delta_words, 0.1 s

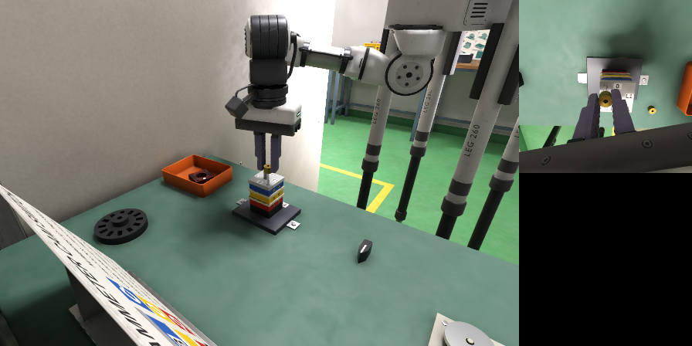R 14 253 508, 0 100 1, -92 0 40, 17. Base. Camera 390, -1 47 88, 100 1 0

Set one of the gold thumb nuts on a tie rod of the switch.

R down 12 near 1 tipaway 0 close 17 B500500500
